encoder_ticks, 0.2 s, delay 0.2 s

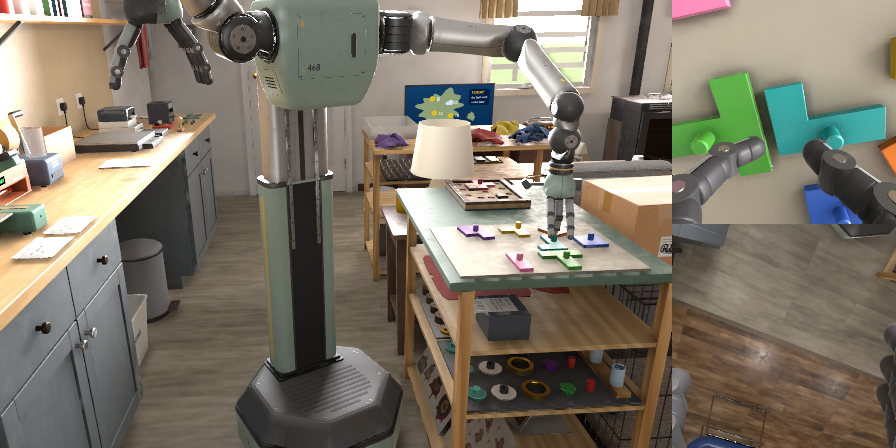R joints -6 140 1 98 -73 48 19, 430 -505 1295, 0 0 -100, 0 100 0, 126, tips 0 -75 145, 23 74 147, 0 74 147, -23 74 147. L joints 84 60 -116 82 -58 1 71, 502 458 858, 0 0 -100, -74 68 0, 25, tips 0 22 145, 23 -103 129, 0 -21 146, -23 -102 129. Torso joints 837. Base. Camera 1422 -739 1365, -82 47 -33, 50 86 -2
1983,3636,2059,3164,1215,2589,2261,126,0,-75,145,23,74,147,0,74,147,-23,74,147,3000,2729,729,2985,1385,2057,2855,25,0,22,145,23,-103,129,0,-21,146,-23,-102,129,837,0,0,2048

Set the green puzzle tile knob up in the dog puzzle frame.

1988,3635,2059,3168,1214,2588,2261,126,0,-75,145,23,74,147,0,74,147,-23,74,147,2962,2593,778,2817,1361,2097,2974,25,0,22,145,23,-103,129,0,-20,147,-23,-102,129,837,0,0,2048
